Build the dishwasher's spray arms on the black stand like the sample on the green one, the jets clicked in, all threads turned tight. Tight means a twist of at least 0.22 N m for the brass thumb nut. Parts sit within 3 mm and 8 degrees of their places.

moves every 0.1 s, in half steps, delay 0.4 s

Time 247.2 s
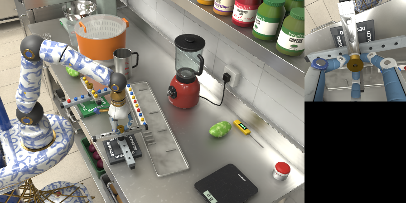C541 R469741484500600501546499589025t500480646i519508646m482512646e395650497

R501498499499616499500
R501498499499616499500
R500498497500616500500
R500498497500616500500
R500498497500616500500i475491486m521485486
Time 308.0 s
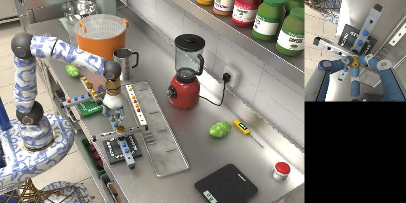C541 R464732487501600500597499524011t500487647i513507646m488507647e387648497

R499506496500502500500
hold
hold
hold
R499502501
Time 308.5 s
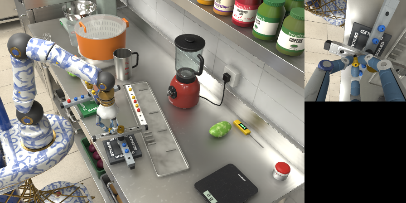C541 R459738480500600500599500513011t500487647i513507646m488507647e384647496

R497506503
R499508501
R500510500
R500510500
R500508500
R500508500
R500510500
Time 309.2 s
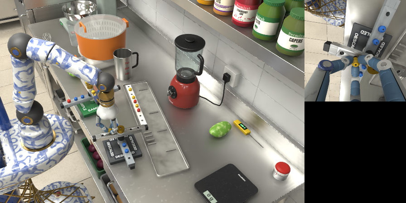C541 R458739481500600500599500513011t500487647i513507646m488507647e385647496

hold
hold
hold
Rt500508496i490494494m511493494
Rt500503499i496498498m504498498
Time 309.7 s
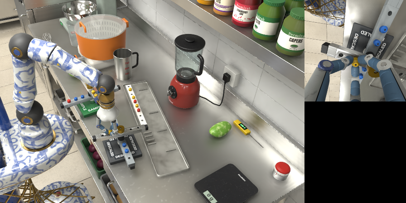C541 R458742481500600500599500513011t500487647i513507646m488507647e386648496

Rt500499500i501500500m499500500
Rt500499500i501501500m499501500
Rt500498500i502501500m499501500
Rt500498500i502501500m498501500
Rt500494500i504502500m496502500
Rt500495500i503502500
Ri501501500
hold
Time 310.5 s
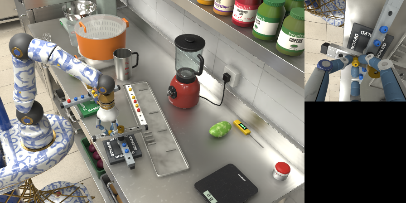C541 R458742481500600500599500513015t500485647i514508647m486508647e386648496

R500498500
R500488500
R499480499
hold
R500494500
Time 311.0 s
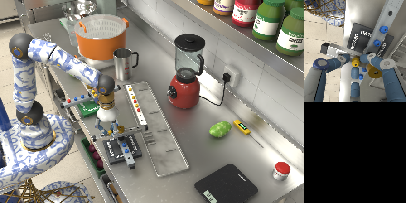C541 R458742481500600500599500513024t500480647i517510647m482510647e386648496

hold
hold
Rt500504500i498499500m503498500
R501502501t500506500i496498500m505497500
Rt500506500i496498500
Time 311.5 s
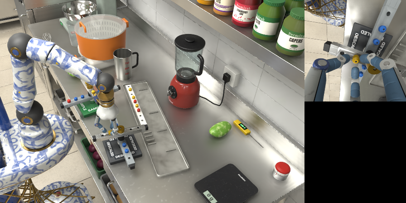C541 R458739480500600500599500513024t500480647i517510647m482510647e385647496

Rt500506500i496497500m505497500
R501502499t500506500i495497500m505497500
R501506499t500506500m505497500
R500508500t500506500i495497500m506497500
R501512501t500503499i498499499m503498499
R501516501t500507496i492495495m509495494
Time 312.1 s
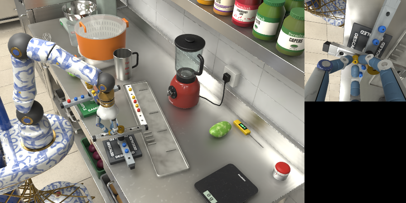C541 R458740481500600500599500513013t500486647i513508647m487508647e385647496

R501520501
R501524501i493496496m508495495
R501526501
R501530501
R503500500
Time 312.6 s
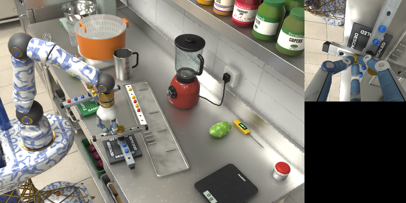C541 R458740480501600500599499513006t500490648i510506647m490506647e385647496

hold
hold
Rm506497497
hold
hold
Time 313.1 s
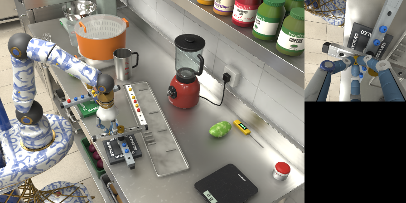C541 R458741480501600500599499513006t500490647i510506646m490506646e385647496

R501482504t500505498i496498498m504498498
R505460512t500501500i499499500m501499500
R516452542500498500500t500497501i502501501m498501501
R526466574t500490501i508505501m492504501
R534496598500498500500t500486500i512507501m488507501
R538526611500496500500t500487500i511507501m489506501
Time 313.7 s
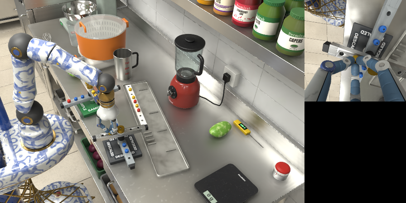C541 R459739481500600500599500513001t500492646i508504645m492505646e385647496

R538544614501496501500m492504500
R539552613503496500500t500497500m496502500
R538556611501496499500
R536558610501496499500
R538558611501496499500
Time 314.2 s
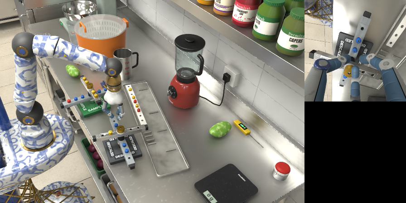C541 R466735500500600499599500515024t500479647i517510646m483510647e389648499

R538556608501496499500
R536556600501496499500
R531554588
R526550574501498499500
R521544562501498499500
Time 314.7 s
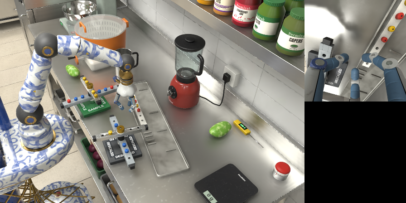C541 R476749528499600499598501518031t500476647i521512647m479512647e405654509

R516532545501498499500
R511522530
R505510514
R501504504
R501500499
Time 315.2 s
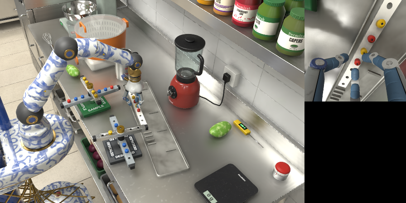C541 R484762550499600499598501521032t500476647i521512647m479512647e418664520

hold
Rt500503500i497498500m503499500
R501510499501498499500t500506500i495497500m505498500
R501518499
R500518497t500506500i495497500m505497500
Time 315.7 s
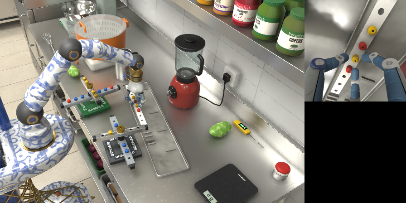C541 R486765554499600500598501521032t500476647i521512647m479512647e421667523

R500512500t500506500i495497500m505497500
R500506500t500506500i495497500m505497500
Rt500501500i495497500m505497500
Ri499499499m505497499
Rt500505498i495497497m504497498
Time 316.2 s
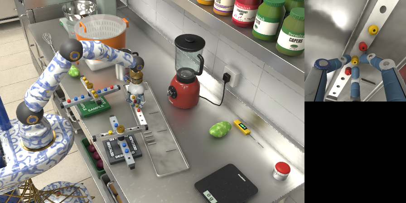C541 R486767554500600500598500522021t500482647i516510647m484510647e422667523

R500502500t500510496i490494494m508495495
R500500500t500513494i487492492m511493492
R500492500t500510495i489494494m509495494
R500480500
R501464499t500509496i490493495
R500450492500502500500m509494495
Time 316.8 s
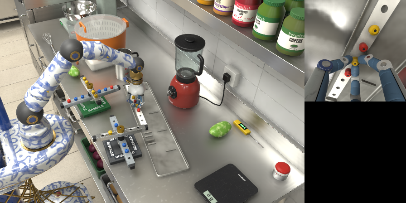C541 R486768554500600500598500522012t500485647i513507647m488507647e422668523

R498446464500512500500
R497448430500522500500
R496450402500528500500
R494452388500532500500
R494454382499536501500t500510495i489492493m510493494
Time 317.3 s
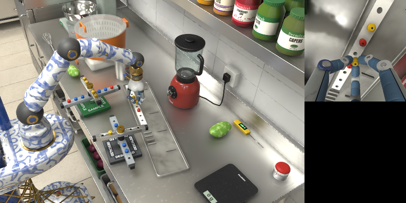C541 R486760553500600500598500521012t500486647i512508647m488507646e420666522

R494454382499536501500t500511495i487491492m512492493
R494454382499536501500t500512494i486490491m513492492
R492454383499534501500i486490492
R493460391499532501500
R496470399497530500500m513492493
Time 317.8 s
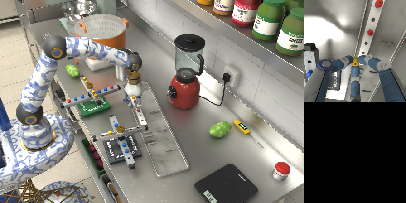C541 R484748526501600501600499493012t500486647i512508647m488507646e411657511

R496482412497526500500
R496494423500522500500
R497500443500518500500
R498502462499512501500
R500502482497506500500
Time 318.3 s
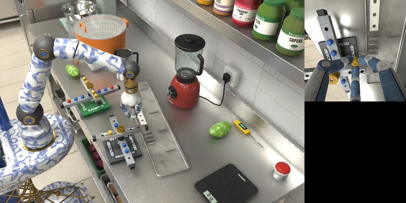C541 R482738498501600500593499465011t500486647i512507647m489507646e404653502

hold
hold
hold
R500502500
R499506501
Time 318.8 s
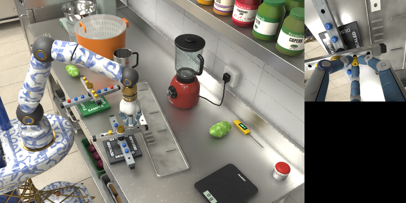C541 R481738487501600500589499454011t500486647i512507647m489507646e404653500

R499510501
R499512501
R500512500
R500512500
R500508500
hold
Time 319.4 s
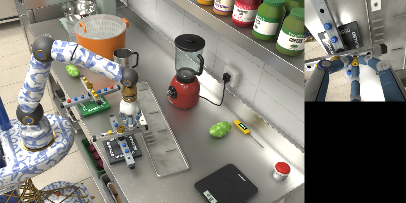C541 R481739487501600499589499454011t500486647i512507647m489507646e404653500

hold
Rt500509496i490492494m509494495
Rt500503498i496497498m503498498
Rt500499500i501500500m499500500
Rt500499500i501501500m499501500
Rt500498500i502501500m499501500
Rt500498500i502501500m498501500
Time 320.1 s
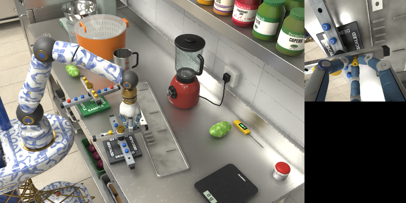C541 R481741487501600500589499454011t500486647i512507647m489507646e405653500

Rt500496500i504502500m496502500
hold
hold
hold
hold
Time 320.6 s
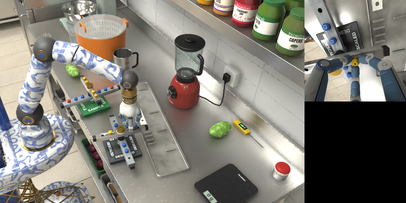C541 R481741487501600500589499454017t500483647i514509647m487508647e405653500

R500492500
R500484500
R500486500
hold
hold
hold
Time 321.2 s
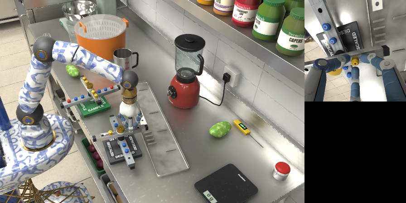C541 R481741487501600500589499454024t500480647i518511647m483510647e405653500

Rt500506500i495497500m504497500
hold
R500502500t500506500i495497500m504497500
Rt500506499i494496499m505497499
Rt500506500i494496500m505497500
Rt500506500
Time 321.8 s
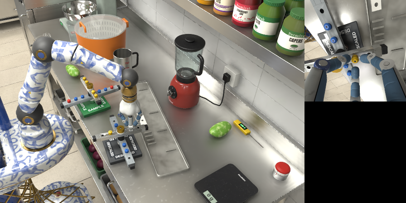C541 R481739487501600500589499454020t500482647i516510647m484509647e404653500

Rt500503500i495497500m504498500
Rt500502499i497498498m501499499
Rt500507496i491495494m508496495
Rt500508496i490494494m509495495
Ri491495495m508496496
